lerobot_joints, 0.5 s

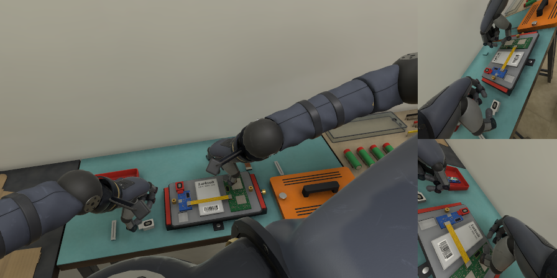R joints 70 23 -98 108 27 -72 83, 496 10 46, 4 1 -100, 97 26 4, 6, tips 17 32 107, 18 62 108, 6 43 74, -10 40 66, -21 39 60. L joints 73 65 -102 114 60 -33 18, 468 214 38, -1 0 -100, -73 69 1, 15, tips 17 -26 106, 18 -68 108, 6 -43 74, -10 -40 66, -22 -38 59. Torso joints 755. Base. Camera 19 194 608, 72 -24 -65, -36 -93 -6
{"right_j1.pos": 69.8, "right_j2.pos": 23.0, "right_j3.pos": -98.5, "right_j4.pos": 107.7, "right_j5.pos": 27.2, "right_j6.pos": -72.3, "right_j7.pos": 82.8, "right_grip.pos": 6, "right_thumb_x.pos": 17.3, "right_thumb_y.pos": 31.9, "right_thumb_z.pos": 106.7, "right_index_x.pos": 18.0, "right_index_y.pos": 62.1, "right_index_z.pos": 107.6, "right_middle_x.pos": 6.3, "right_middle_y.pos": 43.4, "right_middle_z.pos": 74.1, "right_ring_x.pos": -9.6, "right_ring_y.pos": 39.9, "right_ring_z.pos": 66.4, "right_little_x.pos": -20.9, "right_little_y.pos": 39.0, "right_little_z.pos": 59.6, "left_j1.pos": 72.7, "left_j2.pos": 65.0, "left_j3.pos": -102.0, "left_j4.pos": 114.2, "left_j5.pos": 59.8, "left_j6.pos": -32.6, "left_j7.pos": 17.8, "left_grip.pos": 15, "left_thumb_x.pos": 16.9, "left_thumb_y.pos": -25.8, "left_thumb_z.pos": 106.5, "left_index_x.pos": 17.7, "left_index_y.pos": -67.6, "left_index_z.pos": 107.9, "left_middle_x.pos": 6.2, "left_middle_y.pos": -43.1, "left_middle_z.pos": 74.0, "left_ring_x.pos": -9.8, "left_ring_y.pos": -40.5, "left_ring_z.pos": 65.7, "left_little_x.pos": -21.6, "left_little_y.pos": -38.5, "left_little_z.pos": 59.2, "t1.pos": 754.9, "forward.pos": 0.0, "left.pos": 0.0, "turn_left.pos": 0.0}

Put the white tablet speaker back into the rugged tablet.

{"right_j1.pos": 83.7, "right_j2.pos": 34.5, "right_j3.pos": -112.0, "right_j4.pos": 96.0, "right_j5.pos": 60.0, "right_j6.pos": -28.4, "right_j7.pos": 31.5, "right_grip.pos": 6, "right_thumb_x.pos": 17.2, "right_thumb_y.pos": 32.2, "right_thumb_z.pos": 106.7, "right_index_x.pos": 18.0, "right_index_y.pos": 61.9, "right_index_z.pos": 107.5, "right_middle_x.pos": 6.0, "right_middle_y.pos": 43.4, "right_middle_z.pos": 73.7, "right_ring_x.pos": -9.6, "right_ring_y.pos": 40.0, "right_ring_z.pos": 66.5, "right_little_x.pos": -20.7, "right_little_y.pos": 39.0, "right_little_z.pos": 59.6, "left_j1.pos": 52.2, "left_j2.pos": 59.5, "left_j3.pos": -84.7, "left_j4.pos": 120.2, "left_j5.pos": 23.2, "left_j6.pos": -60.4, "left_j7.pos": 72.4, "left_grip.pos": 15, "left_thumb_x.pos": 16.8, "left_thumb_y.pos": -25.6, "left_thumb_z.pos": 106.5, "left_index_x.pos": 17.7, "left_index_y.pos": -67.4, "left_index_z.pos": 108.0, "left_middle_x.pos": 6.2, "left_middle_y.pos": -43.6, "left_middle_z.pos": 73.4, "left_ring_x.pos": -9.9, "left_ring_y.pos": -40.3, "left_ring_z.pos": 65.4, "left_little_x.pos": -21.4, "left_little_y.pos": -38.5, "left_little_z.pos": 59.2, "t1.pos": 755.1, "forward.pos": 0.0, "left.pos": 0.0, "turn_left.pos": 0.0}
